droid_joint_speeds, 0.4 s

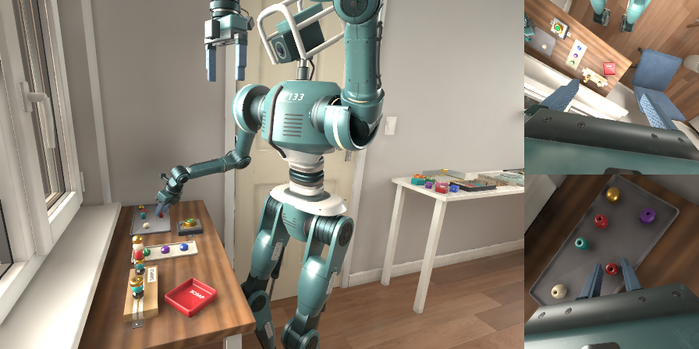R joints -24 35 11 107 8 -72 -111, 314 -510 793, 25 -45 -86, -89 -46 -1, 33. L joints 143 18 -101 89 139 -99 70, 351 36 1335, 0 0 -100, 0 100 0, 110. Torso joints 472. Base. Camera 751 637 1287, -64 -72 -26, -75 65 4

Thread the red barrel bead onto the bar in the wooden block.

[0.00, -0.01, -0.01, -0.03, -0.01, 0.03, 0.00, 0.70, 0.00, 0.00, 0.00, 0.00, 0.00, 0.00, 0.00, 0.00, -0.001, 0.000, 0.000, 0.000]
